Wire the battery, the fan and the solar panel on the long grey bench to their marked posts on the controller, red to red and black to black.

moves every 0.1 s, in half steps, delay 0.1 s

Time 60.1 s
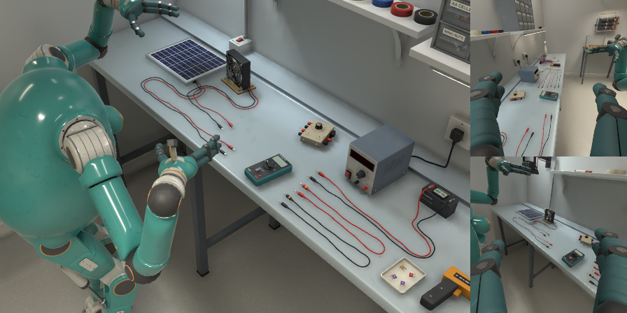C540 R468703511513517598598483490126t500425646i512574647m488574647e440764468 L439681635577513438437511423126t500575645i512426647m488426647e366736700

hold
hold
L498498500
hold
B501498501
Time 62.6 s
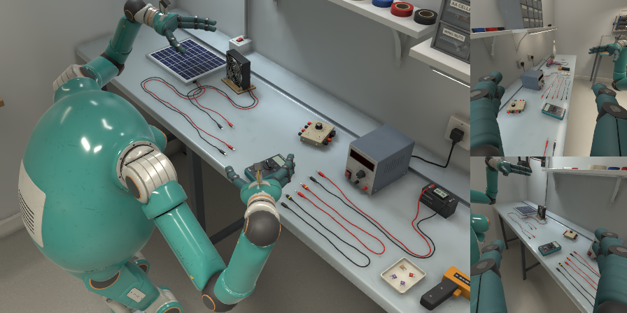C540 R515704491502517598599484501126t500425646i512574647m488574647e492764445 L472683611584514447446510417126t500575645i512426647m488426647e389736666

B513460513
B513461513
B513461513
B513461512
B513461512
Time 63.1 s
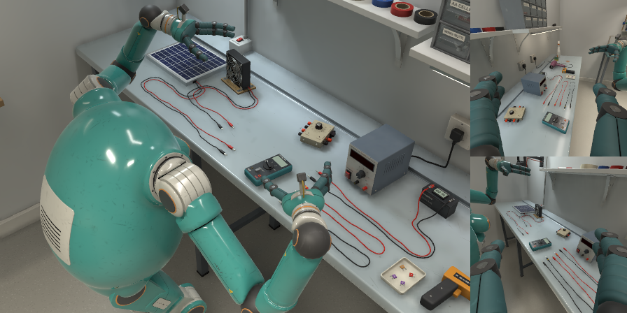C540 R535704483497517598599484506126t500425646i512574647m488574647e515764436 L487683601586514451450510414126t500575645i512426647m488426647e401736652

B513462512
B513463512
B512464512
B511465512
B511466511
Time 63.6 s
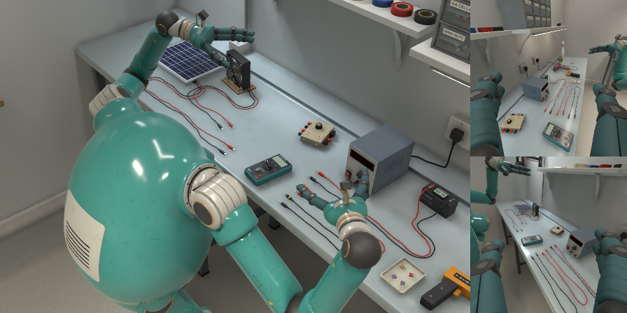C540 R556704476492517598598484511126t500425646i512574647m488574647e537764429 L502683592588514455454510412126t500575645i512426647m488426647e414736639

B511468510
B510470510
B509472509
B509474508
B508476508
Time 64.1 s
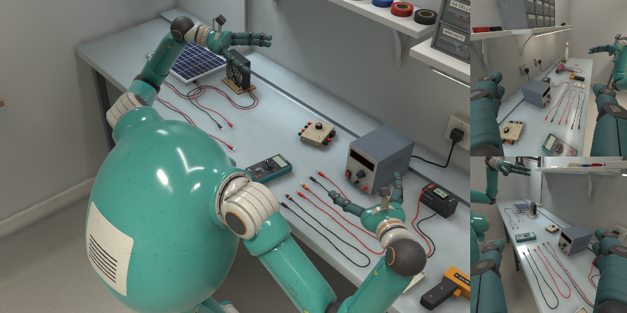C540 R573704472488517598598484515126t500425646i512574647m488574647e556764424 L514683585590514459457510410126t500575645i512426647m488426647e425736629

B507478507
B506480507
B506483506
B505485505
B504488503
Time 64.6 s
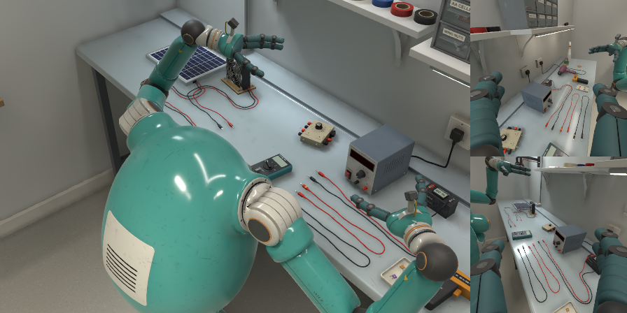C540 R584704469486517597597484517126t500425646i512574647m488574647e569764421 L523682581591514461460510409126t500575645i512426647m488426647e432736622

B503491503
B502493502
hold
hold
hold
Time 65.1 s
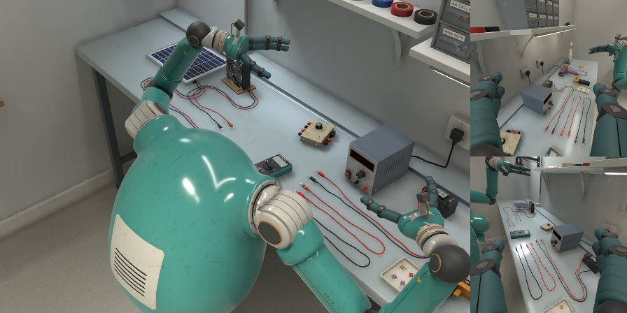C540 R589704468485517597597484518126t500425646i512574647m488574647e574764419 L526683579591514462460510409126t500575645i512426647m488426647e435736620

hold
hold
hold
hold
hold
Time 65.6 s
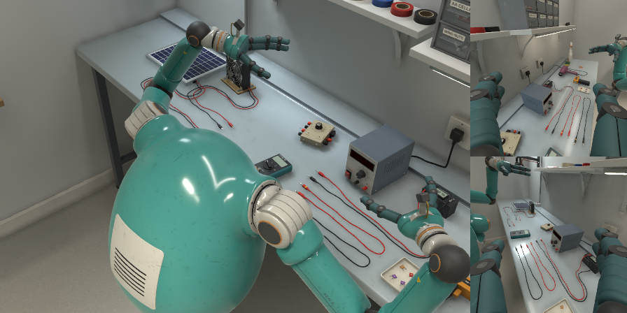C540 R589704468485517597597484518126t500425646i512574647m488574647e574764419 L526683579591514462460510409126t500575645i512426647m488426647e435736620

R499504506498500500500t500505500i500495500m500495500e496500493 L501504502
R497508514494498499500t500512500i500488500m500488500e489498485 L505510505501500502500
R491514527490498498500e486494476 L509516513501500504500
R486520538486496497500t500510499i500490499m500490499e482490466 L514524518502502507500
R483532551481494495500t500507500i500489500m500489500e486486466 L519536523502502509500
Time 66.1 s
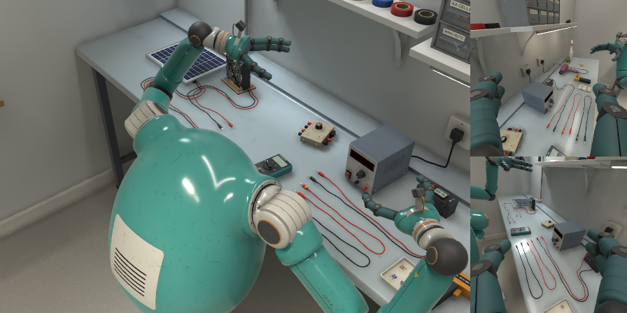C540 R587707472484523596597484520109t500436646i512562647m488562647e572764416 L527685581591516462460510409126t500575645i512426647m488426647e435737619

R480536563475494492500t500506500i500489500m500489500e501482480 L522540528504502509500
R478540571473492491500t500506500i500488500m500488500e516480496 L526550536505502512500
R477542575473492491500t500506499i500489498m500489498 L529552538505502514500
R474544576471492493500t500507500i500488494m500488494 L531556539505502514500
R474542576471494493500t500508500i500488488m500488488 L529556538505502514500
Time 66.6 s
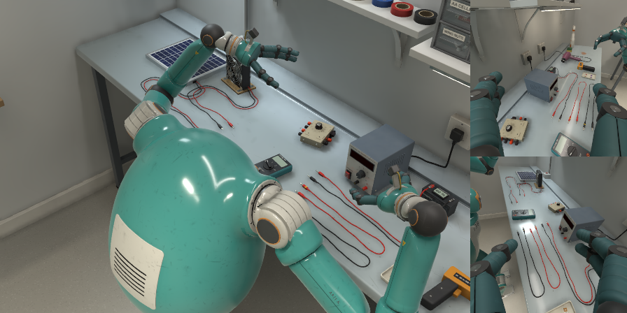C540 R581718490480546586594483531082t500446645i512545646m488545646e573759412 L534698590588527460457509410126t500575645i512426647m488426647e436740618

R475542574473494491500t500509499i500487486m500487486 L529554538505502514500
R475544574473492491500t500509495i500489489m500489489 L529554538505502514500
R476544577473492491500t500509492i500490495m500490495 L531556539507502514500
R476542577473492491500t500510488i500490498m500490498 L531554539507502514500
R477540575473494493500t500512488i500488500m500488500 L529552538505500512500
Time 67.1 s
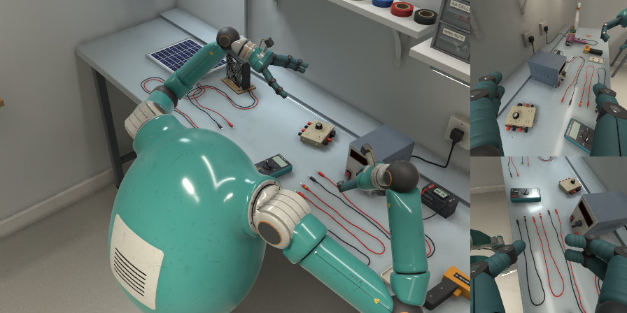C540 R574730511478569570589485542050t500460640i512527631m488527631e586745416 L542714601582540460453507412126t500575645i512426647m488426647e439741618

R478538571475494494500t500510492i500495500m500495500 L526550536505500512500
R478538569475494492500t500508496i500495500m500495500 L526550536505502512500
R478538571475494492500t500506499 L526550536505502514500
R477540573475494494500t500505500 L527554534505502514500
R476542577473492493500t500508500 L527558534505502512500
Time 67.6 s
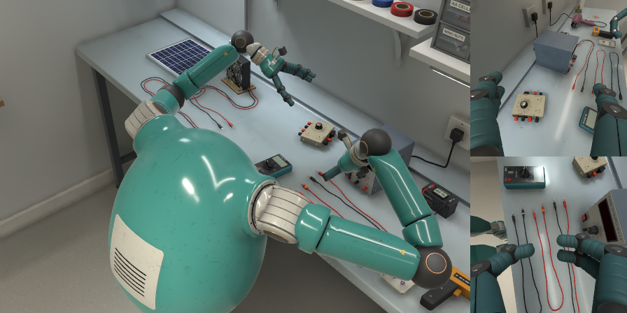C540 R568742529480585549586491551027t500474630i512518631m488518631e602726435 L549728610576551460451505413126t500575645i512426647m488426647e445740618

R474544578471492491500t500506500 L527560534505502514500
R474544578471492491500t500505500 L523562531505502514500
R476546577473492491500t500501499i500498499m500498499 L522564526505502514500
R479550575471492491500t500504497i500495498m500495498 L521566524507500514500
R488554571471492491500t500502499i500498499m500498499e477492608 L519564521507500512500
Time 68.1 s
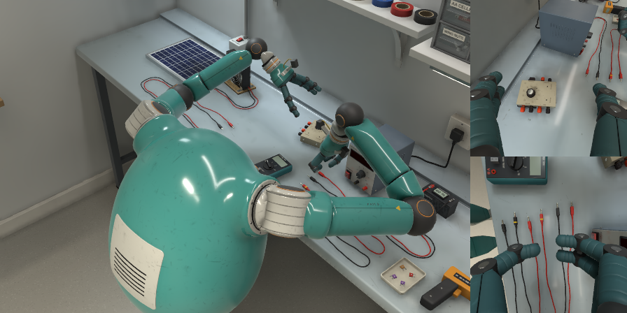C540 R561754550484596523581499559019t500481629i512517630m488517630e604727473 L556746619568562461448503415126t500575645i512426647m488426647e452740618

R497558567473494491500t500501501i500501501m500501501e475484591 L515568520505502512500
R508562560477494492500 L514566518505502514500
R517564554481494493500 L514558516505502512500
R522560543487496495500 L511550513504502509500
R523550531491498496500 L508542510504500509500
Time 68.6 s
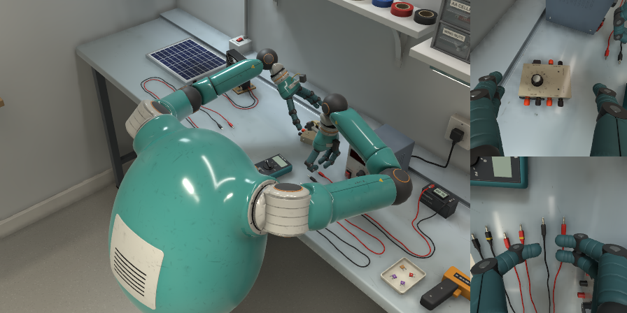C540 R563771566491600499577508563017t500482630i512516631m488516631e597726497 L560763624559571462446501416126t500575645i512426647m488426647e459741616

R520536519493498496500 L506528508
R514522512 L505518505501500502500
R506512508498500500500 L501510502501502502500
hold
R500500500
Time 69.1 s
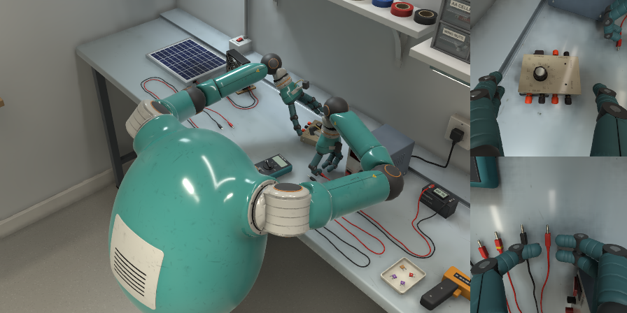C540 R566778570492599493577510564017t500482630i512517631m488517631e593728503 L561769625556574463445500416126t500575645i512426647m488426647e462741615

hold
hold
R501504496 L505506495
R502510492502504500500 L511516488500498500500
R502516490 L512524486e507520489
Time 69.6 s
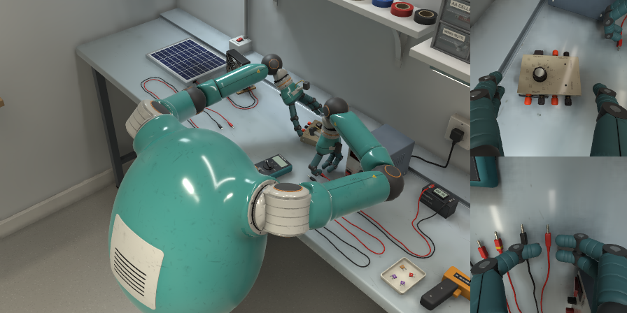C540 R566779570492600494577510563017t500482630i512517631m488517631e593728503 L562770625556574463445500416126t500575645i512426647m488426647e463741615

R501518494500502500500 L509528490
R500518498500502500500 L506530493
R500518500 L502528500
R500514498 L500520500
hold
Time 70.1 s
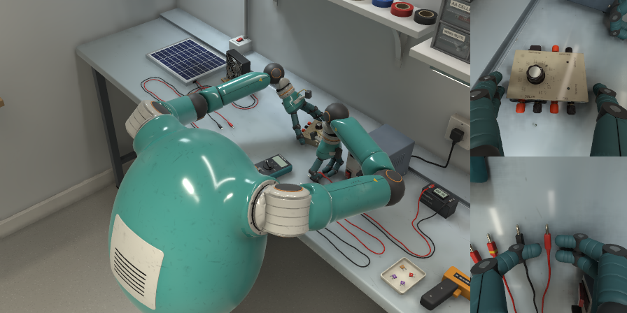C540 R567782569492600495578509562016t500482629i512516630m488516630e594730501 L563777623556574464446500416126t500575645i512426647m488426647e464745613

hold
Ri500502501m500502501
Rt500499501m500502502
Ri500503502m500503502
hold
Rt500498501 L501498502
Rm500503503
Ri500503502
hold
Ri500504503m500504503
hold
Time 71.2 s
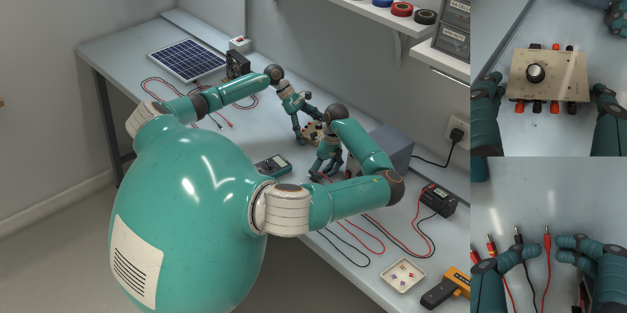C540 R567782569492600495578509562017t500482629i512516630m488516629e594731500 L563778623556574464446500416126t500575645i512426647m488426647e464745612

Rm500504504
Ri500504503m500504504
Rt500499501
Ri500504503m500505504
hold
Ri500505503
Rm500505504
Rt500502500i500502503m500502504 Lt500498500i500502500m500502500
R500508498t500506499i500496501m500496501 L502502500t500490500i500510500m500510500
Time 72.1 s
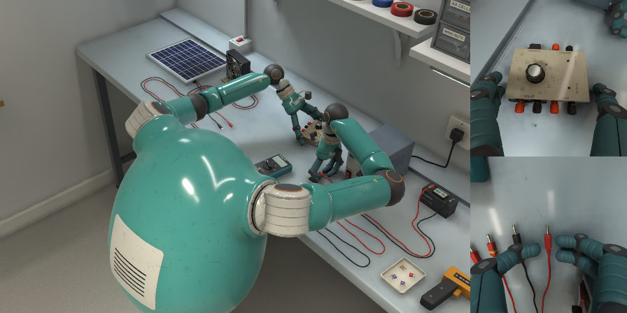C540 R567782569493600495578509562019t500481630i512517630m488516630e594731500 L563778623556574464446500416126t500575645i512426647m488426647e464745612

R500504498 L502504500t500488500i500512500m500512500
R500502498t500505500i500495500m500495500 Lt500489500i500511500m500511500
Rt500504500i500495500m500495500 L500502500t500492500i500511500m500512500
Ri500495500m500495500 Lt500498501i500507500
Rt500503500i500495500m500495500 Lt500485503i500514502m500514502
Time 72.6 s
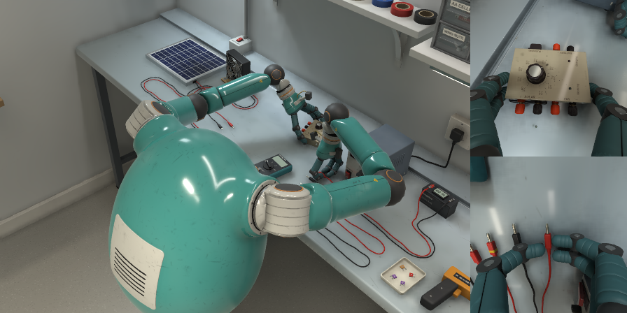C540 R567782569492600495578509562007t500487630i512512631m488511631e594730500 L564778623556574464446500416108t500563646i512439647m488438646e464746612

Rt500498500i500500499m500495500 Lt500465502i500526502m500526503
Ri500501500m500495500 Lt500452498i500535500m500534501
R498496500t500502499i500498499m500498499 Lm500535501
R500484502t500512493i500490495m500492495 Lt500452494i500540497m500539498
R506466510505494495500t500520486i500483490m500486490
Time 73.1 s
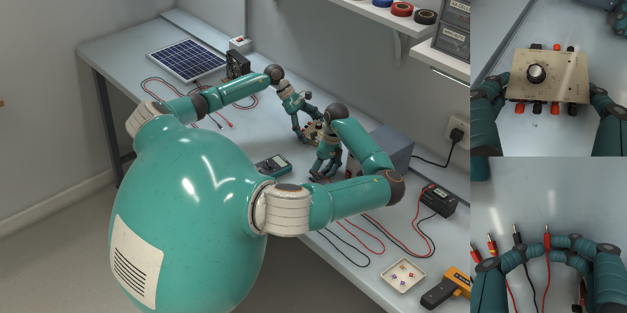C540 R567782569492600495578509562005t500486630i512510631m488506631e594730500 L563778623556574464446500416103t500561647i512441647m488440647e464745612

R512452519511488488500t500523481i500480486m500482486
R526456544517484484500
R541470572522478479500t500522482
R554486590527474476500m500482487 L497504495
R558496595527474476500i500479486 L492504490
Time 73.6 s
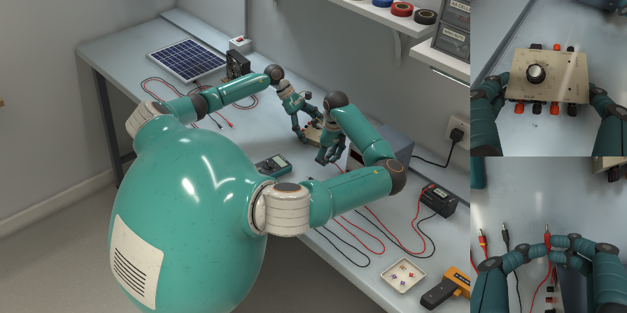C540 R573772578504600506570493571001t500490629i512509631m488506630e594723504 L563778623556574464446500416103t500560646i512440647m488440647e464745612

R548510578524476477500t500523481 L489502485
R531524555521480481500 L488502481
R515532531514486487500 L488504481
R501530513i500478486m500481486 L488502481
R497520503502498499500 L488502482
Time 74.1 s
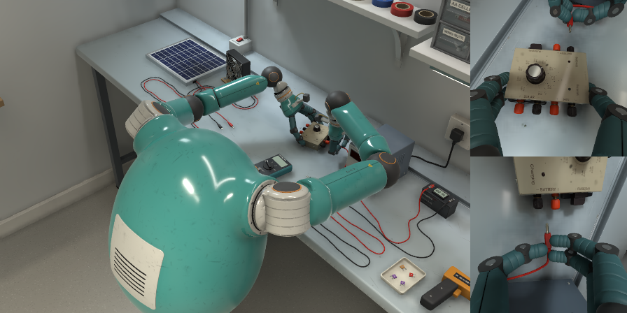C540 R583775597518594528552467579001t500490629i512509631m488506631e591723508 L561778619556574464446500416103t500560646i512440647m488440647e460747613

R498510501502500499500 L489502485
L492502490498500500500
hold
hold
hold
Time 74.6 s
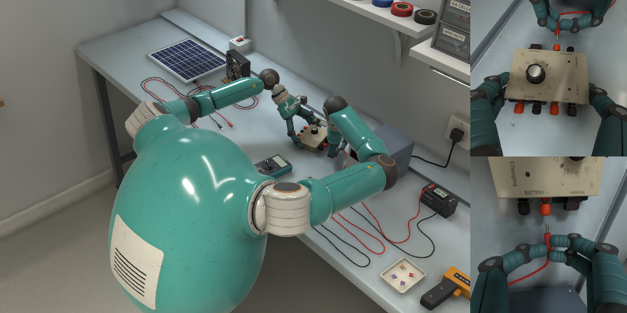C540 R583778598519594529551465579001t500490629i512509631m488506631e591725508 L559778616557574464446500416103t500560646i512440647m488440647e457749613

hold
R498502501500504502500
R493504502500506502500
R490502506
R492500506
R495502505
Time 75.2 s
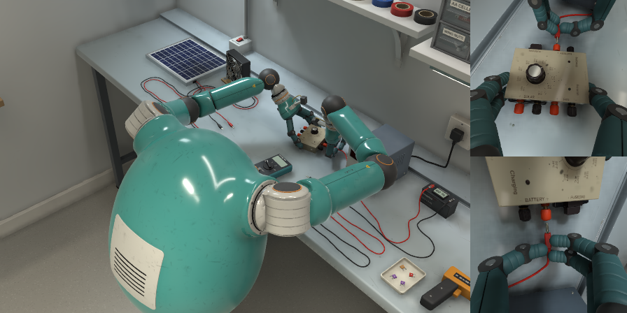C540 R581778598519594529553466578001t500490629i512509631m488506631e590725509 L559778616557574464446500416103t500560646i512440647m488440647e457749613

hold
R498504501
R497504503
R492502506
R488498507
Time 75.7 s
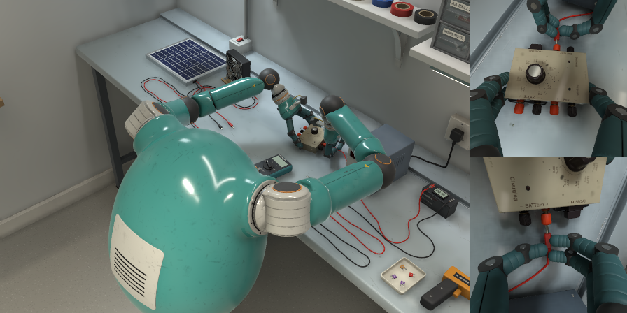C540 R581779599519594528553466577001t500490629i512509631m488506631e589725510 L559778616557574464446500416103t500560646i512440647m488440647e457749613

R490498508
R495500505
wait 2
R495500505 L505502495
R490500506 L508502492
R487500509 L513502491
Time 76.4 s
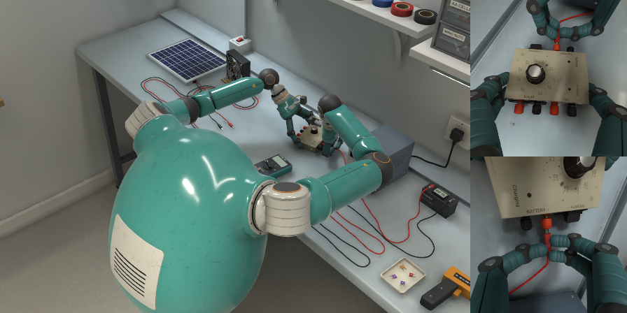C540 R579779600519594528553466577001t500490629i512509631m488506631e588725511 L559778616557574464446500416103t500560646i512440647m488440647e457749613

R485500511 L516502487
R485500511 L516502487
R483500510 L516502486
hold
hold
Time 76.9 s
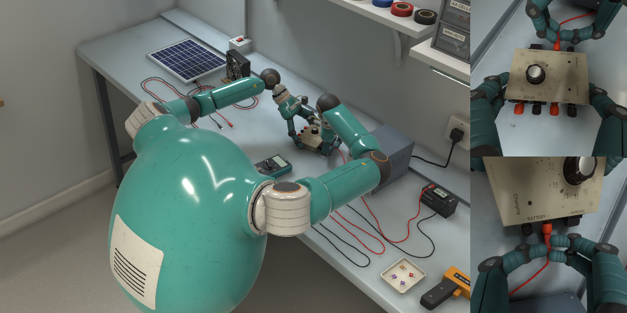C540 R579779601520594528554466577001t500490629i512509631m488506631e587725512 L560778616556575465447500415103t500560646i512440647m488440646e458749613

R488500505e495508505 L511502488
R494500500 L504502493
R498500500 L501502496
R502500499 L498502500
R503500497
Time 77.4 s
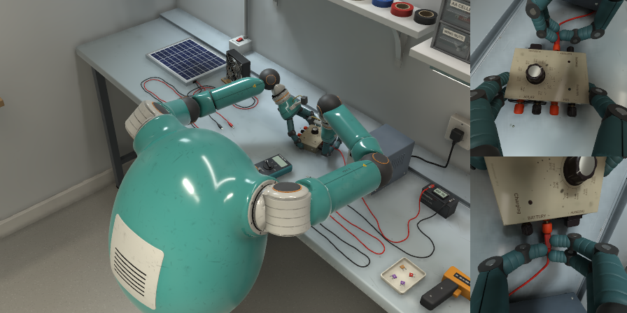C540 R579779600519594529553466577001t500490629i512509631m488506631e588726511 L559778616557574464446500416103t500560646i512440647m488440647e457749613

L498502500
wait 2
R502500500t500521483i500480487m500483487
Rt500512491i500489493m500492493
R500500500t500499498i500501498m500504498
Rt500495500i500505499m500508499
Rt500494501i500506500m500509500
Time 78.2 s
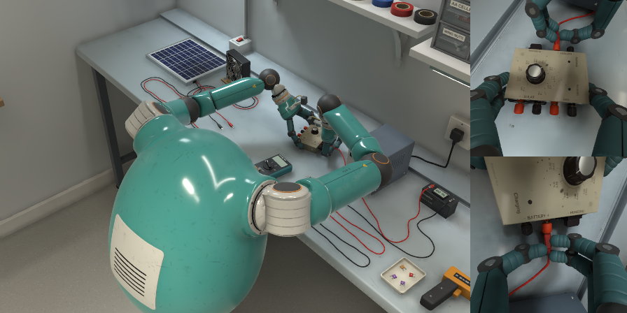C540 R579779600519594529553466577003t500489629i512510631m488508630e588726511 L559778616557574464446500416103t500560646i512440647m488440647e457749613

Rt500495501i500505500
Rt500498500i500502500m500502500
R500498500
R499490498t500501500i500499500m500499500
R495482495
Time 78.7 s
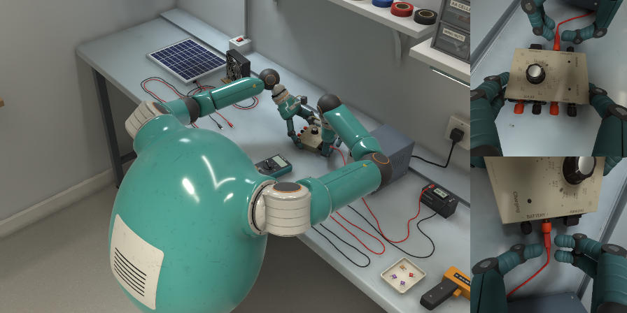C540 R579778600519594528553466578014t500484629i512515630m488515630e588726511 L559778616557574464446500416103t500560646i512440647m488440647e457749613

R492474490498502501500
R488466481493506504500
R480460466487510511500
R472462449483514516500
R461478432481516518500
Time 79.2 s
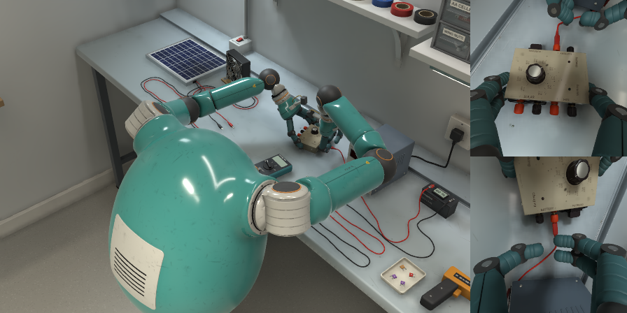C540 R575770594515597521559474576012t500485629i512514630m488514630e589722511 L559778616557574464446500416103t500560646i512440647m488440647e457749613

R457498419479516519500
R454510414476518521500
R455516416478518521500
R462524429481516518500e515516473
R473528446484512514500e512508478
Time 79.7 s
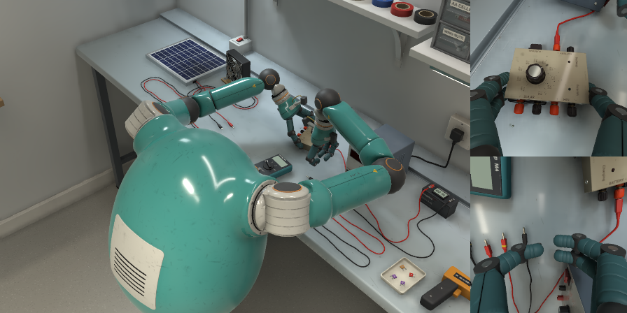C540 R563770571499600502573500569012t500485629i512514630m488514630e594723504 L559778616557574464446500416103t500560646i512440647m488440647e457749613

R480526466487508511500
R488518481492506506500
R494510490
hold
hold
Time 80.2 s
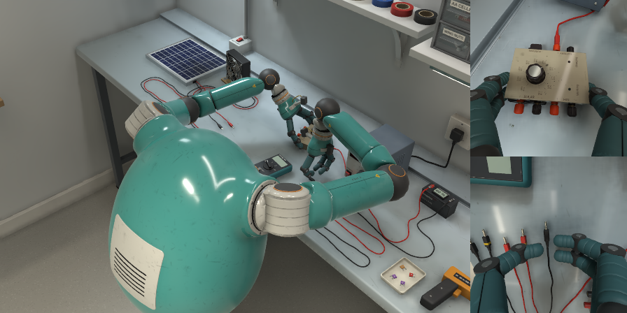C540 R559775564493600494577509564012t500485629i512514630m488514630e595726500 L559778616557574464446500416103t500560646i512440647m488440647e457749613

R499512498t500497500i500503500m500503500
R497522495498502501500
R497526495
R499528496
R500526498
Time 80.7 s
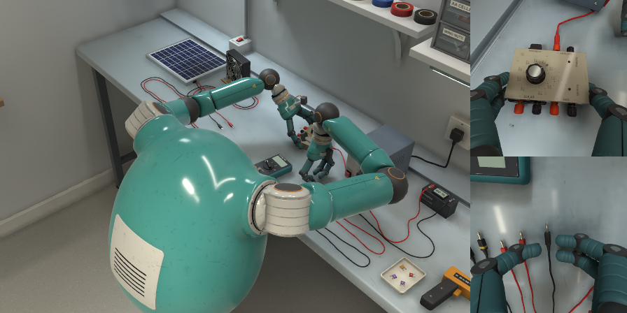C540 R559780563492599493577511563018t500482630i512517630m488517630e595728500 L559778616557574464446500416103t500560646i512440647m488440647e457749613

R500520498
R500510500
R500506500500500500500
hold
Ri500501502m500501502
Rt500506500i500497502m500497502
Ri500496501m500496501
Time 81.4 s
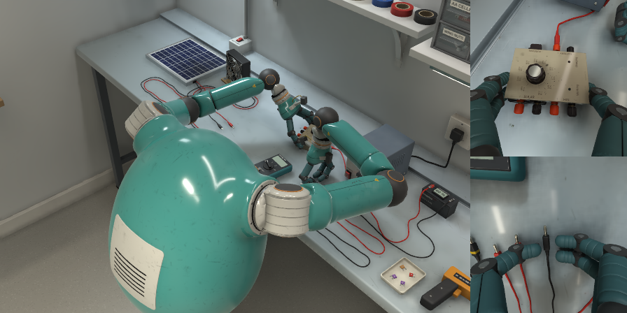C540 R559782563492600494577510563017t500482629i512516629m488516629e595730499 L559778616557574464446500416103t500560646i512440647m488440647e457749613

R499504498i500496501m500496501
Rt500504500i500496501m500496501
Rt500503500i500496501m500496501
Rt500503500i500496501m500496501
Rt500498499i500501500m500495500
